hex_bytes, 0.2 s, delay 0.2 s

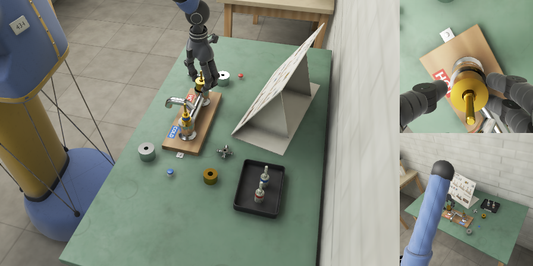R -23 779 1010, 1 100 0, 64 -1 -77, 47, tips 0 -35 177, 15 34 178, -15 34 178. Base. Camera 894, -3 72 69, 100 3 0

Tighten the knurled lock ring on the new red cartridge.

7FD80D7FA7FD7FE7EEB0C800800800800800800800800800800800800
